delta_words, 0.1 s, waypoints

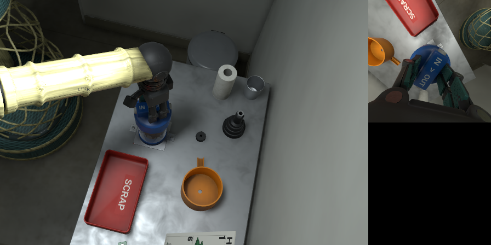R -10 1018 478, 1 100 0, -43 0 90, 49. Base. Camera 1213, 7 92 39, 100 -7 0

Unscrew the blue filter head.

R down 1 ccw 26 close 40 B500500500
